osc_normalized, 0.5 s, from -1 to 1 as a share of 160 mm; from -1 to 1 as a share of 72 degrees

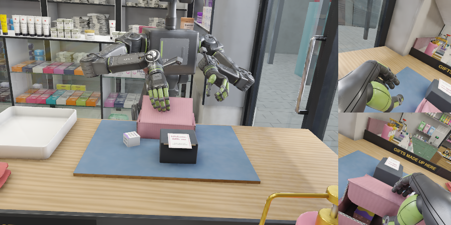R 569 -185 976, 30 17 -94, 92 -32 24, 56, tips 16 12 124, 21 80 125, 4 85 126, -12 84 122, -28 79 109. L 580 6 1023, 59 -59 -55, -76 -64 -13, 20, tips 15 -29 125, 21 -65 126, 4 -64 125, -13 -65 121, -27 -66 109. Base. Camera 1586 -535 1357, -88 31 -35, 31 95 6

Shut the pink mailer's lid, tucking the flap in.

[-0.026, 0.007, -0.076, 0.010, 0.015, 0.000, 0.14, 0.000, 0.000, 0.000, 0.000, 0.000, 0.000, 0.000, 0.000, 0.000, 0.000, 0.000, 0.000, 0.000, 0.000, 0.000, 0.000, 0.000, 0.000, 0.000, 0.000, 0.000, 0.58, 0.000, 0.000, 0.000, 0.000, 0.000, 0.000, 0.000, 0.000, 0.000, 0.000, 0.000, 0.000, 0.000, 0.000, 0.000, 0.000, 0.000, 0.000]
